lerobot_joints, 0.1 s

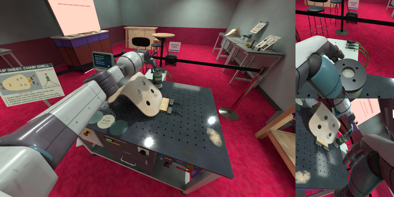R joints -29 66 70 133 -75 58 136, 466 -440 1225, 50 0 -87, 49 83 28, 64, tips 22 16 153, 30 100 154, 6 100 155. L joints 96 18 -63 35 67 -45 44, 1097 165 1079, 19 -52 -83, -94 -34 0, 119, tips 21 14 151, 30 -130 153, 6 -130 155. Torso joints 514. Base. Head 14 40. Camera 174 20 1495, 74 19 -65, 25 -97 0
{"right_j1.pos": -29.3, "right_j2.pos": 65.6, "right_j3.pos": 70.2, "right_j4.pos": 132.8, "right_j5.pos": -74.9, "right_j6.pos": 58.5, "right_j7.pos": 136.3, "right_grip.pos": 54, "right_thumb_x.pos": 21.6, "right_thumb_y.pos": 15.8, "right_thumb_z.pos": 153.3, "right_index_x.pos": 29.8, "right_index_y.pos": 99.9, "right_index_z.pos": 154.4, "right_middle_x.pos": 5.7, "right_middle_y.pos": 100.2, "right_middle_z.pos": 154.6, "left_j1.pos": 96.0, "left_j2.pos": 17.8, "left_j3.pos": -62.6, "left_j4.pos": 34.7, "left_j5.pos": 67.3, "left_j6.pos": -45.3, "left_j7.pos": 43.8, "left_grip.pos": 100, "left_thumb_x.pos": 21.0, "left_thumb_y.pos": 13.8, "left_thumb_z.pos": 151.5, "left_index_x.pos": 30.2, "left_index_y.pos": -129.7, "left_index_z.pos": 153.5, "left_middle_x.pos": 5.8, "left_middle_y.pos": -129.7, "left_middle_z.pos": 154.9, "t1.pos": 513.8, "forward.pos": 0.0, "left.pos": 0.0, "turn_left.pos": 0.0, "pan.pos": 14.4, "tilt.pos": 40.4}

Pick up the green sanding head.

{"right_j1.pos": -29.3, "right_j2.pos": 65.6, "right_j3.pos": 70.1, "right_j4.pos": 132.8, "right_j5.pos": -74.8, "right_j6.pos": 58.4, "right_j7.pos": 136.2, "right_grip.pos": 54, "right_thumb_x.pos": 21.6, "right_thumb_y.pos": 15.7, "right_thumb_z.pos": 153.3, "right_index_x.pos": 30.0, "right_index_y.pos": 99.4, "right_index_z.pos": 154.3, "right_middle_x.pos": 5.7, "right_middle_y.pos": 100.4, "right_middle_z.pos": 154.6, "left_j1.pos": 95.9, "left_j2.pos": 17.5, "left_j3.pos": -62.7, "left_j4.pos": 34.3, "left_j5.pos": 67.1, "left_j6.pos": -44.9, "left_j7.pos": 43.9, "left_grip.pos": 100, "left_thumb_x.pos": 21.0, "left_thumb_y.pos": 14.0, "left_thumb_z.pos": 151.4, "left_index_x.pos": 30.3, "left_index_y.pos": -129.9, "left_index_z.pos": 153.4, "left_middle_x.pos": 5.5, "left_middle_y.pos": -129.2, "left_middle_z.pos": 154.2, "t1.pos": 513.8, "forward.pos": -0.1, "left.pos": 0.1, "turn_left.pos": 0.0, "pan.pos": 14.3, "tilt.pos": 40.4}
